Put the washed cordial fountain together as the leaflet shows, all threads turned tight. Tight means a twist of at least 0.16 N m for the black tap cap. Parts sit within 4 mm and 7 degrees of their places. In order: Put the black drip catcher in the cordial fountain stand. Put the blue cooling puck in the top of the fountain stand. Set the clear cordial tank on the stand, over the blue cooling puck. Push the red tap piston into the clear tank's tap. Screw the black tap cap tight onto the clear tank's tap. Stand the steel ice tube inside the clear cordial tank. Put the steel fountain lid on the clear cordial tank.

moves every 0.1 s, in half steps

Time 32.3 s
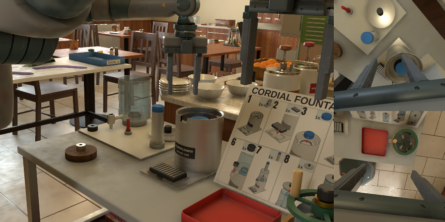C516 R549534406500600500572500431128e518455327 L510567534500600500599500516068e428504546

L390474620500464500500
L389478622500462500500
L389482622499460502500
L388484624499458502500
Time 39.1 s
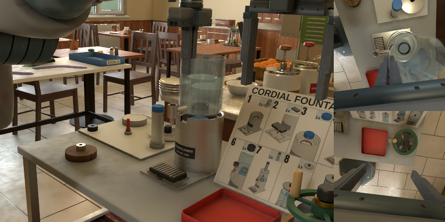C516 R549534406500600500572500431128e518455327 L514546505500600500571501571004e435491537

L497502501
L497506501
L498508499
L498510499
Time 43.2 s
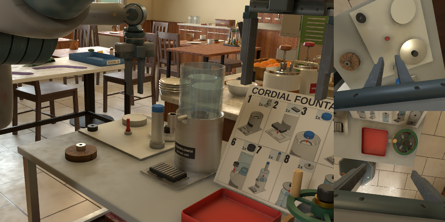C516 R549534406500600500572500431128e518456327 L471579566500600500584500554032e385512569

L457612555
L468594539
L480566522500502500500
L490536509
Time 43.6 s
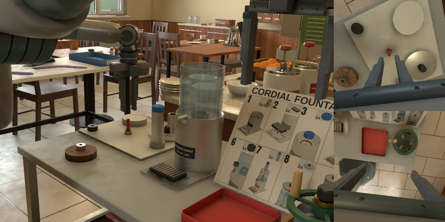C516 R549534406500600500572500431128e518456327 L466595573500600500585500552032e380520570

hold
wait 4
L498498499
hold
hold
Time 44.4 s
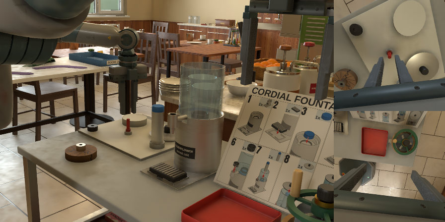C516 R549534406500600500572500431128e518456327 L465598574500600500585500552032e380521570

L500518500
L500538500
L498556499
L498558499
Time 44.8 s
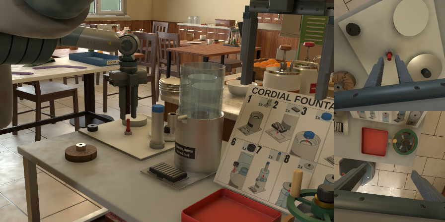C516 R549534406500600500572500431128e518456327 L465604574500600500585500552032e381524569

L498542499501500498500
hold
hold
hold
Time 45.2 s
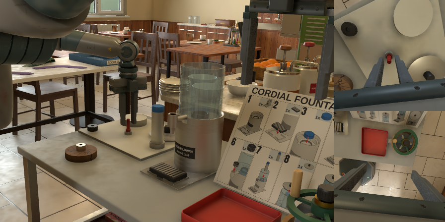C516 R549534406500600500572500431128e518456327 L465608574500600500585500552032e381527569

hold
L497498501
hold
hold
L497498501
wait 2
R496498498500500500460 L497498501500500500468
R496498498500500500460
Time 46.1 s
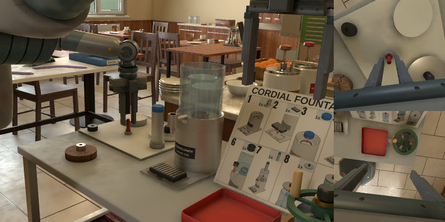C516 R549534406500600500572500431108e518456327 L465608574500600500585500552017e381527569

R496498498500500500460 L498498499
R497498501500500500460
R497498501500500500460
R497496501500500500460
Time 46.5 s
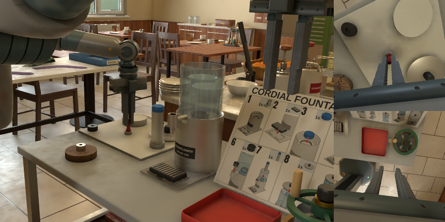C516 R549534406500600500572500431027e518456327 L465608574500600500585500552011e381527569

R496496498500500500473
hold
R496498498
hold
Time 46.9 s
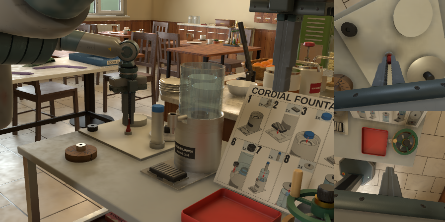C516 R549534406499600500572500431000e518456327 L465608574500600500585500552011e381527569

R497496512502498496500
R497494533507492494500
R497488564514484488500 L498488499e506488501
R495484598520476483500 L498468499
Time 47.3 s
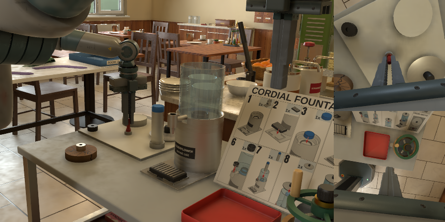C516 R549533412503600504575500434000e518455329 L465607574500600500585500552011e381526569

R494480621527470479500 L500442485
R492480636529468478500 L502420460500502500500
R491480642533466479500 L506408424500504500500
R491480644534466482500 L513402393500506500500
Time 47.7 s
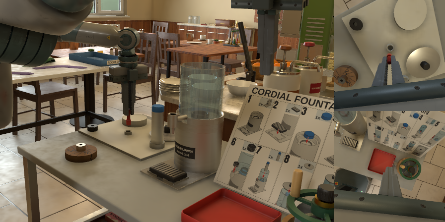C516 R548530433513597520586499449000e521451336 L466595567501600501586499551011e381520570

R490482646536464483500 L523404371500506500500
R490484646538464483500 L532406359499508502500
R490484646539464486500 L542410357497508501500
R488486645540466489500 L548412357497510501500
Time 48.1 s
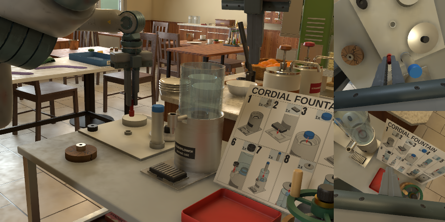C516 R547528457515590541594500466000e525450345 L472581545501600501588499547011e388513568

R487486647540466489500 L556416359498510499500
R484490645539466491500 L562418359500510500500
R484492645541466491500 L570418362500510500500
R482496644542466494500 L577420365500510500500
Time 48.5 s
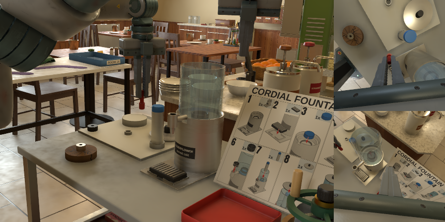C516 R546527480509579560599500485000e530453355 L482567523500600501591499542011e404507562

R483500643541464496500 L584422370498510499500e621448426
R481506642540464498500 L591428374498508499500
R480516637539466499500 L592440383498508499500
R478528632540466502500e559612580 L587460398
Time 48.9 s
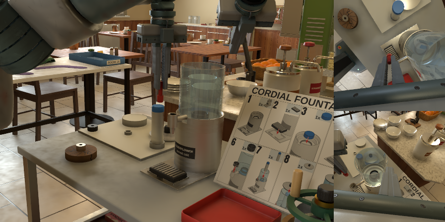C516 R543529503497565576600500505000e538462367 L497557503500600500593500538011e423498549

R480538613538470503500e554620571 L569488425501504498500
R484544584532474503500e544614554 L544514453
R490536554523484501500e530592530 L520526478501502498500
R493522527514492502500e517560516
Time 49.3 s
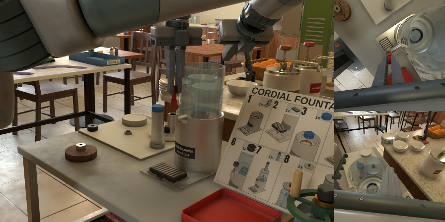C516 R541535515485553583598500518000e545478376 L505558495500600501593500537011e433498541

Re508532506
hold
hold
hold
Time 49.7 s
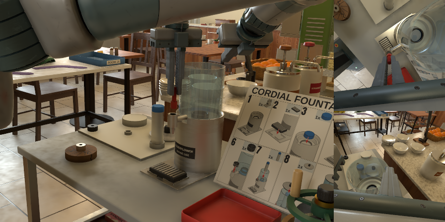C516 R541536517484550585598500519000e546481377 L505559495500600501593499536011e433498540

R497506501501498498500e502508510 L496508500
R497514501e502508510 L496514500497500501500
R496520500e503508514 L494520499
R496522500e502508510 L496520500
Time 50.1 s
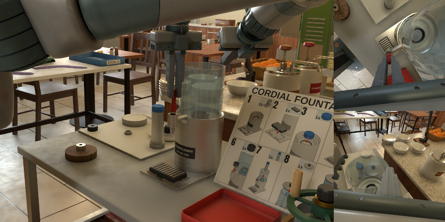C516 R541539517483550585598499520000e546481377 L505561495500600500593500536011e433500541

R496518500e502506512 L496520500
R496512500 L496520498
L497522501
L499524502
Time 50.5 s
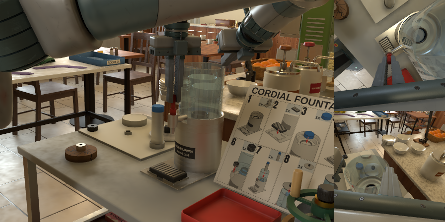C516 R541539517484549586598499520000e546482378 L504564495500600500593500536011e433502541

L497528501
L497532501
L497536501
L497536501
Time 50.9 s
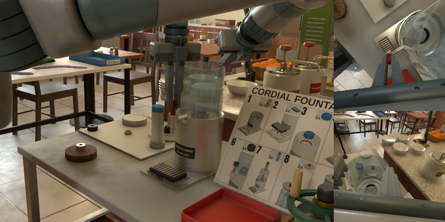C516 R541539517484548586598499519000e546482378 L504569495500600499593500536011e433504541

L497532501
L497526501
L497522501
L497520501
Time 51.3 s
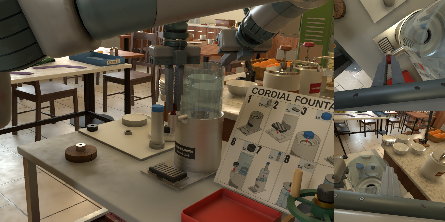C516 R541539517484548586598499519000e546482378 L504570495500600500593500536011e433506541

L497512501
L497502501
L497500501
hold
